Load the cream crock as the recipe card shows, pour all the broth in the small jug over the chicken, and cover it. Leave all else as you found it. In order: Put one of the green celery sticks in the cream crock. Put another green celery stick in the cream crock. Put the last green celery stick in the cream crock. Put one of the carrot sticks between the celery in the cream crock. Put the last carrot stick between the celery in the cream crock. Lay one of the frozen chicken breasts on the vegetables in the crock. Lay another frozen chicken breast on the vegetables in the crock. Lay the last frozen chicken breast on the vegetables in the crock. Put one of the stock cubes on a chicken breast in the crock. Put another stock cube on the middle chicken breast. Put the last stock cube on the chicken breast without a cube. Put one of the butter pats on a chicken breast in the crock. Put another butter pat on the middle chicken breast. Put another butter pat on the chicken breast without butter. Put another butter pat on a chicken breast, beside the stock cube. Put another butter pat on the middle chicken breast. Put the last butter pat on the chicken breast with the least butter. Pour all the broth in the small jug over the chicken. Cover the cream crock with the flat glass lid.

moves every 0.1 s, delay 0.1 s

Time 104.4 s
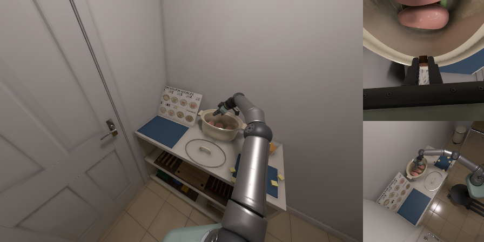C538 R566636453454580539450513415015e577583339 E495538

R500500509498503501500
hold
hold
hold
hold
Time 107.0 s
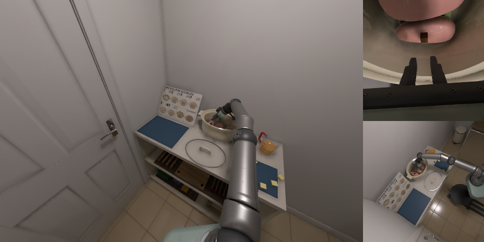C538 R566650456454581537447508416024e572599346 E495538

R524466467504487485500
R532481456504481480506
R536489451503478479500
R536491449502478479500
R536494450501477479500
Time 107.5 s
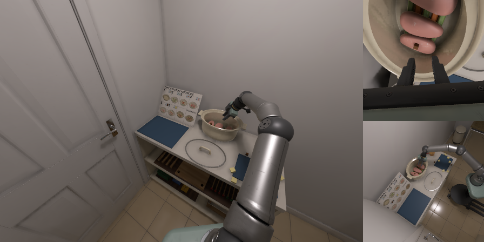C538 R582633434472590532483528406030e581569329 E495538

R537498450499476479500
R537507450498476480500
R535515452497477481500
R533524455496479483500
R530533460495480485500
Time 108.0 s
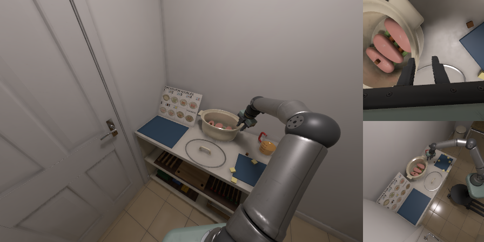C538 R602637406497597523536523410030e585551310 E495538

R526541465495482487500
R522546470495486489500
R518548475496488491500
R515545480497490493500
R511533486497493495500
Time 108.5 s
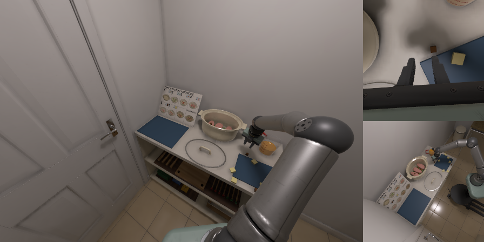C538 R615661388512598516565504424030e589552306 E495538

R506521491498496497500
R502509496
hold
R500500500500500500500
hold
R500501500
R501505501
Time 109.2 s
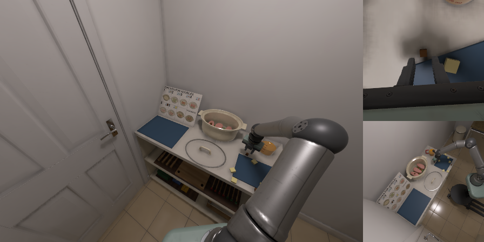C538 R617669385515598514569500428030e590555308 E495538

R502511502
R502517503
R503520503
R503518503
R502513502
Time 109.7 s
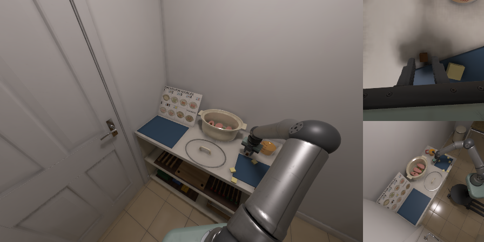C538 R618676386515598514569500427030e592559312 E495538

R500507501
hold
hold
R500500500500500500483
hold
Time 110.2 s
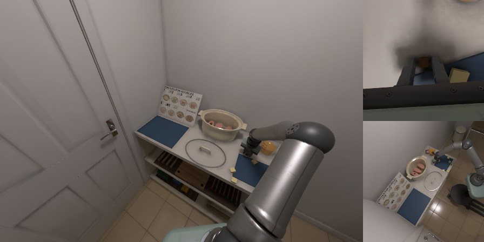C538 R619680387515598514569500427030e593562313 E495538

hold
hold
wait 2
R500491500
R498481501
R491467505500499500500
